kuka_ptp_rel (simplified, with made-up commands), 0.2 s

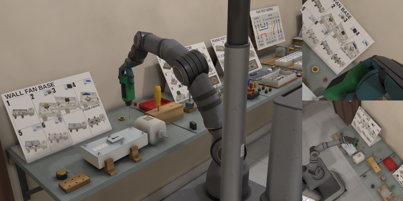R joints -35 22 -55 77 31 56 -22, 573 -28 277, -1 1 -100, 100 0 -1, 36, tips 12 14 104, 18 63 105, 3 63 106. Torso joints 458. Base. Camera -455 760 703, 70 -62 -36, -68 -73 -5

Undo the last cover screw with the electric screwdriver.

GRIP(21.3)
